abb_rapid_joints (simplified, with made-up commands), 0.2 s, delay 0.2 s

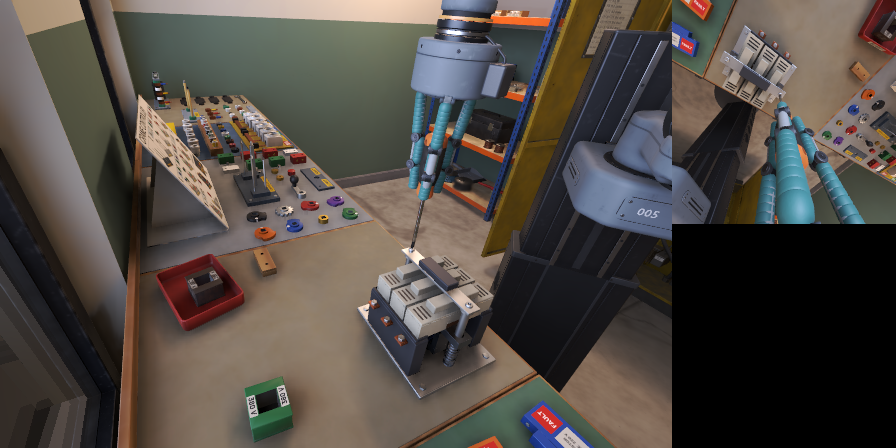R joints 7 78 14 113 -16 61 -140, 245 -337 1125, 0 -3 -100, 62 -78 2, 28. Torso joints 883. Base. Camera 732 -283 1345, -78 -32 -54, -41 91 4
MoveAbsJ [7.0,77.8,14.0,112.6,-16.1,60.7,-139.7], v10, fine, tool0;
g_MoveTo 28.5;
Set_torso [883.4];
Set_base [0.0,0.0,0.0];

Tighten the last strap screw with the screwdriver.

MoveAbsJ [6.8,78.0,14.7,113.1,-15.7,59.2,-139.2], v20, fine, tool0;
g_MoveTo 19.0;
Set_base [-0.1,0.0,0.0];
